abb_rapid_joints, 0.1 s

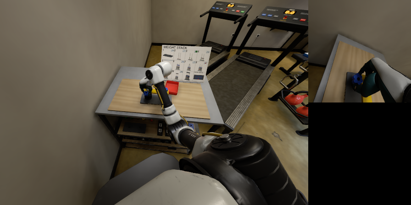R joints 29 11 109 30 -103 -18, 522 -229 1025, 0 0 -100, 86 52 -1, 15, tips 15 26 124, 15 67 125, 6 44 64, -10 41 57, -21 41 52. Torso joints 408. Base. Head -28 49. Camera 64 -40 1506, 57 -31 -76, -47 -88 0
MoveAbsJ [29.5,11.5,108.5,30.0,-102.7,-17.8], vmax, fine, tool0;
g_MoveTo 14.8;
Set_thumb [15.2,25.6,124.2];
Set_index [14.7,66.8,125.3];
Set_middle [6.4,44.1,63.7];
Set_ring [-9.7,41.1,57.0];
Set_little [-21.4,40.6,51.9];
Set_torso [407.8];
Set_base [0.0,0.0,0.0];
Set_head [-28.3,49.3];

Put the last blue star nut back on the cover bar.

MoveAbsJ [35.0,13.4,101.3,29.3,-100.4,-16.8], vmax, fine, tool0;
g_MoveTo 0.0;
Set_thumb [16.0,39.6,121.1];
Set_index [16.4,53.2,122.2];
Set_middle [6.4,44.9,62.4];
Set_ring [-10.5,41.8,56.5];
Set_little [-21.0,40.4,52.1];
Set_base [0.1,-0.1,0.0];
